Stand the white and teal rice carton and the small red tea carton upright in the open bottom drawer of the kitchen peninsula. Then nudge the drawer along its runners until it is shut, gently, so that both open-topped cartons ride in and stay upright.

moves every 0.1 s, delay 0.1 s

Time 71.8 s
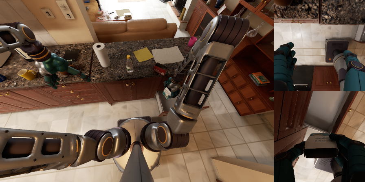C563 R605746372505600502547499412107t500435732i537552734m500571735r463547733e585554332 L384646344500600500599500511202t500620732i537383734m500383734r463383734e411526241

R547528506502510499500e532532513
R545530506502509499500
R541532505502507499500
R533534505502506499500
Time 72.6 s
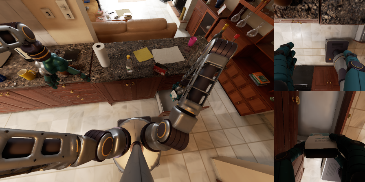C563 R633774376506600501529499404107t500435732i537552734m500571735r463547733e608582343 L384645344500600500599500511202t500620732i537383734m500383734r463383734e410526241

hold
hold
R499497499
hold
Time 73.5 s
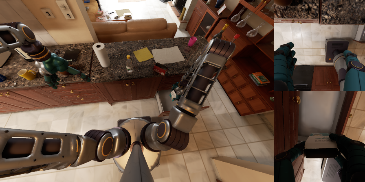C563 R633775377507600502530500404107t500435732i537552734m500571735r463547733e608583344 L384645344500600500599500511202t500620732i537383734m500383734r463383734e411526241

hold
hold
R499500500
R499507499
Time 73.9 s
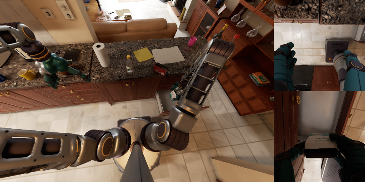C563 R633775377507600502530500404107t500435732i537552734m500571735r463547733e607583344 L384645344500600500599500511202t500620732i537383734m500383734r463383734e411526241

R500518499
R500528499
R500537499
R500543499501501500500
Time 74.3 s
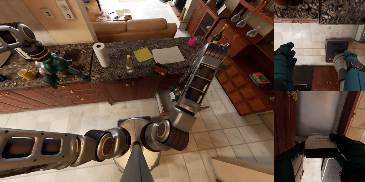C563 R633786377506600502530500404107t500435732i537552734m500571735r463547733e609591348 L384645344500600500599500511202t500620732i537383734m500383734r463383734e411526241

R500546499
R500547499501500499500
R499547499
R499547499
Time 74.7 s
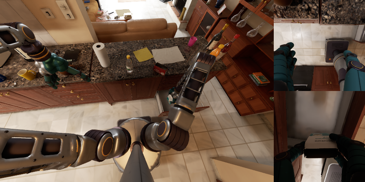C563 R632808377506600501529499404107t500435732i537552734m500571735r463547733e611610354 L384645344500600500599500511202t500620732i537383734m500383734r463383734e411526241

R500546499
R500546499
R500545498
R500544499
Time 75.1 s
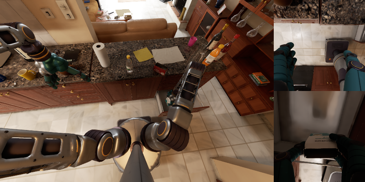C563 R632830377506600501529499404107t500435732i537552734m500571735r463547733e612632357 L384645344500600500599500511202t500620732i537383734m500383734r463383734e411526241

R500537499
R499528500
R500521500
R500516499
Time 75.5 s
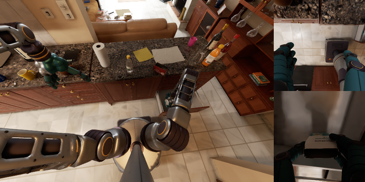C563 R633847376506600501529499404107t500435732i537552734m500571735r463547733e611650356 L384645344500600500599500511202t500620732i537383734m500383734r463383734e411526241

R499512499
R499507500
R500503500
hold
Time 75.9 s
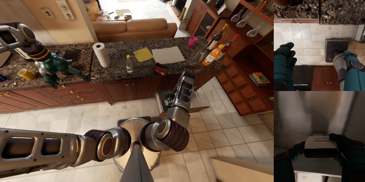C563 R633853377507600502529499404107t500435732i537552734m500571735r463547733e611658355 L384645344500600500599500511202t500620732i537383734m500383734r463383734e411526241

hold
Rm500479498
R499500499t500509499m500488499
Rt500499500i500501500m500500501
Rm500501500r500501500
Rt500498500i500502500m500501500r500502500
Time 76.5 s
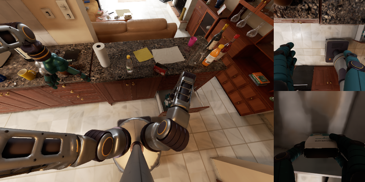C563 R633853377507600502529499404111t500434732i537553734m500573735r463547733e610658356 L384645344500600500599500511202t500620732i537383734m500383734r463383734e411526241

Rt500498500i500503500m500501500r500503500
Rt500497500i500505500m500502500r500504500
R500498499t500491500i500517500m500509500r500515501
R500497499t500486500i500526500m500514500r500525501
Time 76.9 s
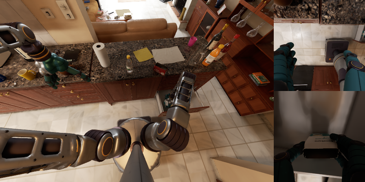C563 R633854377507600502529500404116t500431732i537556734m500575735r463551733e610658355 L384645344500600500599500511202t500620732i537383734m500383734r463383734e411526241

R500492499t500485500i500531499m500515500r500526501
R500486500t500491500i500519499m500508499r500518500
R501473501i500504500m500502499
R500461500t500499500i500496501m500498500r500503500
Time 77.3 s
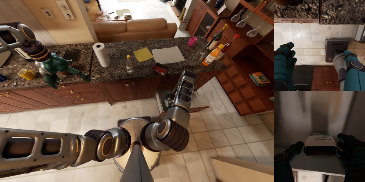C563 R633850376507600502529500404145t500417732i537586734m500590735r463579734e611656356 L384645344500600500599500511202t500620732i537383734m500383734r463383734e411526241

R500449500i500495501m500497500
R500442500m500496500
R500438500m500495500
R500437500m500495500
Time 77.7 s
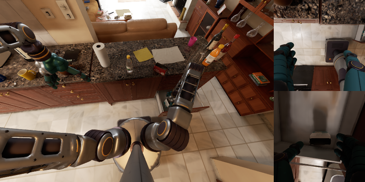C563 R633827377508600504529501404141t500417732i537582735m500587734r463581734e611635357 L384645344500600500599500511202t500620732i537383734m500383734r463383734e411526241

R499436500498498501500m500495500
R496436500498496501500
R492437499498492500500
R489438498498488500500
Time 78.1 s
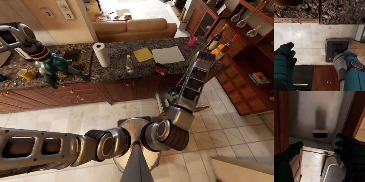C563 R631800377508600504533501406136t500416732i537582735m500581734r463581734e609608354 L384645344500600500599500511202t500620732i537383734m500383734r463383734e411526241

R486438497499485500500
R483438497499482500500e484445481
R481439497499481499500e483447478
R480440497499480499500e483449475
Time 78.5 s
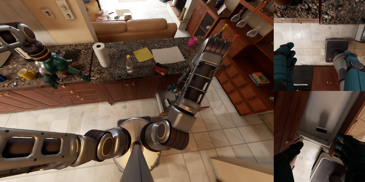C563 R625774376508599507555502417136t500417732i537582735m500581734r463581734e603583347 L384645344500600500599500511202t500620732i537383734m500383734r463383734e411526241

R480441497499479500500
R480441497499479500500
R481440497499479500500
R480440497499480500500
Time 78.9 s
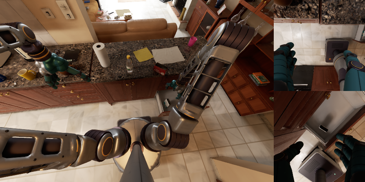C563 R616748375507599511579501438136t500417732i537582735m500581734r463581734e596560333 L384645344500600500599500511202t500620732i537383734m500383734r463383734e411526241

R481440497499480500500
R481441497499479500500
R480441497499479500500
R480441498500479500500e509475444
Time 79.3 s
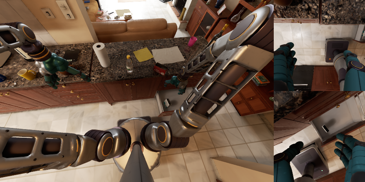C563 R607723373505599514594500466136t500417732i537582735m500581734r463581734e594541312 L384646344500600500599500511202t500620732i537383734m500383734r463383734e411526242

R481442499500479501500e510480446
R482444500499479501500e507485453
R480448505499479502500e504489464
R481453508500479502500
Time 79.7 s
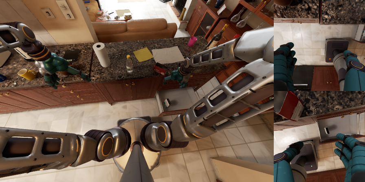C563 R598698374501599516600499498136t500417732i537582735m500581734r463581734e596530287 L384645345500600500599500511202t500620732i537383734m500383734r463383734e411526242

R481458513500479502500
R481463517500479501500
R482467521500479501500
R482472525500479502500
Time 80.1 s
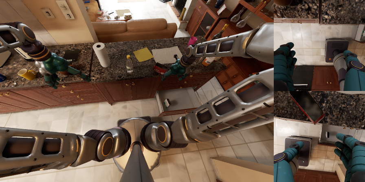C563 R589681380496598517596499529136t500416732i537581735m500581734r463581734e596527277 L384645345500600500599500511202t500620732i537383734m500383734r463383734e411526242

R481477530500479502500
R482481534501480502500
R482486538501480502500
R483490540501479502500
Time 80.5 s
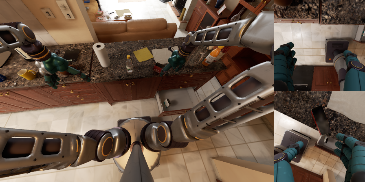C563 R581672393489598515582500558136t500416732i537581735m500581734r463581734e595529283 L384645345500600500599500511202t500620732i537383734m500383734r463383734e411526241

R483494542502480502500
R485497540502483501500
R488498531502487501500
R492499521502492501500
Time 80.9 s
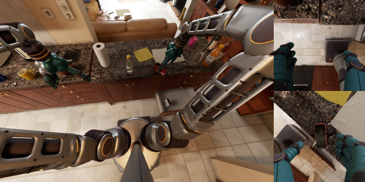C563 R574670410484598510561502579136t500416732i537581735m500581734r463581734e593534299 L384645344500600501599500511202t500620732i537383734m500383734r463383734e411526241

R497499510502496501500
R500498502
hold
hold
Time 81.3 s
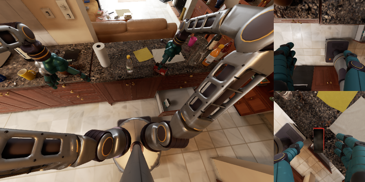C563 R573670414482598510557502582136t500416732i537581735m500581734r463581734e593537305 L384645344500600500599500511202t500620732i537383734m500383734r463383734e411526241

hold
hold
hold
R502498499
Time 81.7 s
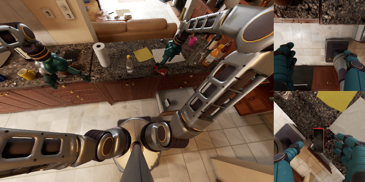C563 R573670414482598511557501582136t500416732i537581735m500581734r463581734e593536304 L384645344500600500599500511202t500620732i537383734m500383734r463383734e411526241

hold
hold
hold
R499505500t500504500i500496500m500495500r500494500
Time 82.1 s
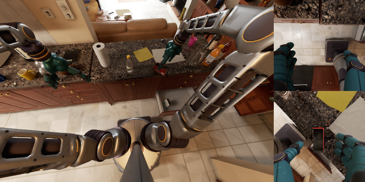C563 R573670414482598511557501582136t500416732i537581735m500581734r463581734e593536304 L384645344500600500599500511202t500620732i537383734m500383734r463383734e411526241

R498513500501500499500
R496524500i500495500m500495500r500494500
R495530500t500503500i500495500m500495500r500494500
R497533499501499500500i500495500m500495500r500494500
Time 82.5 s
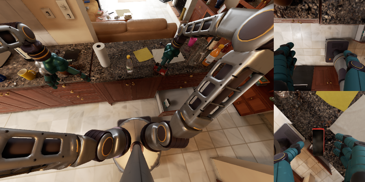C563 R572678415483598511557501582128t500420732i537577735m500576734r463575734e593538307 L384645344500600500599500511202t500620732i537383734m500383734r463383734e411526241

R499530499t500503500i500495500m500495500r500495500
R500522498t500504500i500495500m500495500r500495500
R500515498t500504500i500495500m500495500r500495500
R500507499t500504500i500495500m500495500r500495500
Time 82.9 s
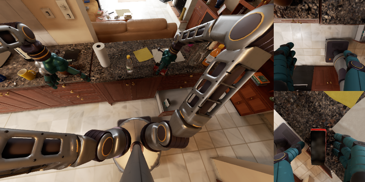C563 R571690415482598511556500583119t500423732i537571735m500570734r463568734e593541313 L384645344500600500599500511202t500620732i537383734m500383734r463383734e411526241

Rt500505500i500495500m500495500r500495500
Rt500505500i500495500m500495500r500495500
Rt500505500i500495500m500495500r500495500
Rt500505500i500495500m500495500r500495500
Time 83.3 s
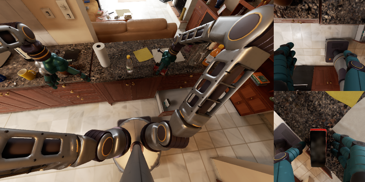C563 R571692415483598512556500583108t500428732i537565735m500564734r463562734e593542314 L384645344500600500599500511202t500620732i537383734m500383734r463383734e411526241

Rt500505500i500495500m500495500r500495500
Rt500505500i500495500m500495500r500495500
Rt500505500i500495500m500495500r500495500
Rt500505500i500495500m500495500r500495500
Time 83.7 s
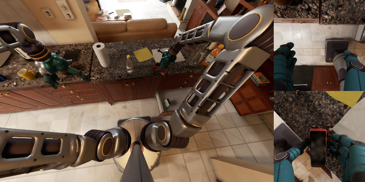C563 R571692415483598512556500583097t500433732i537559735m500558734r463556734e593542314 L384645344500600500599500511202t500620732i537383734m500383734r463383734e411526241

Rt500505500i500495500m500495500r500495500
Rt500505500i500495500m500495500r500495500
Rt500505500i500495500m500495500r500495500
Rt500505500i500495500m500495500r500495500
